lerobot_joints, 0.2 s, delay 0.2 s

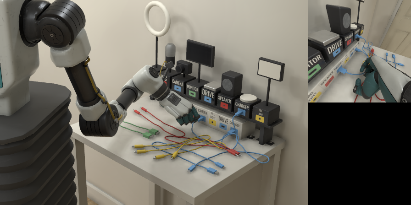R joints 15 8 78 -37 -85 123, 475 -424 43, 42 -19 -89, -41 -91 0, 12, tips 17 28 107, 17 66 108, 7 44 74, -10 41 64, -22 40 58. Torso joints 422. Base. Camera -1067 -713 809, 88 24 -41, 26 -96 1
{"j1.pos": 14.7, "j2.pos": 8.0, "j3.pos": 77.8, "j4.pos": -36.6, "j5.pos": -85.2, "j6.pos": 122.8, "grip.pos": 13, "thumb_x.pos": 17.3, "thumb_y.pos": 28.0, "thumb_z.pos": 106.6, "index_x.pos": 17.4, "index_y.pos": 66.4, "index_z.pos": 107.7, "middle_x.pos": 6.6, "middle_y.pos": 43.6, "middle_z.pos": 74.1, "ring_x.pos": -9.9, "ring_y.pos": 40.6, "ring_z.pos": 63.8, "little_x.pos": -21.8, "little_y.pos": 39.8, "little_z.pos": 58.3, "t1.pos": 422.0, "forward.pos": 0.0, "left.pos": 0.0, "turn_left.pos": 0.0}

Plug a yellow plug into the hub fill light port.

{"j1.pos": 6.5, "j2.pos": 11.0, "j3.pos": 89.9, "j4.pos": -30.4, "j5.pos": -78.6, "j6.pos": 109.6, "grip.pos": 12, "thumb_x.pos": 17.1, "thumb_y.pos": 27.5, "thumb_z.pos": 107.0, "index_x.pos": 17.4, "index_y.pos": 65.4, "index_z.pos": 107.6, "middle_x.pos": 6.6, "middle_y.pos": 43.7, "middle_z.pos": 74.5, "ring_x.pos": -9.9, "ring_y.pos": 40.5, "ring_z.pos": 65.6, "little_x.pos": -21.1, "little_y.pos": 39.2, "little_z.pos": 59.3, "t1.pos": 422.0, "forward.pos": 0.0, "left.pos": 0.0, "turn_left.pos": 0.0}
